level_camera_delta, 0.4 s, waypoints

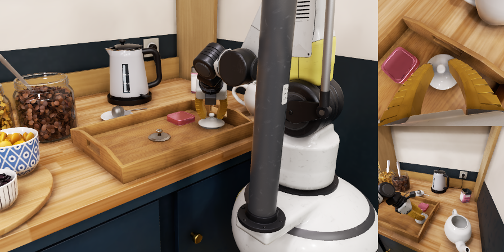R 71 378 1054, 6 79 61, 99 0 -10, 32. Camera 421, 0 37 93, 100 1 0

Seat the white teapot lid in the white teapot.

R500500506500500500499
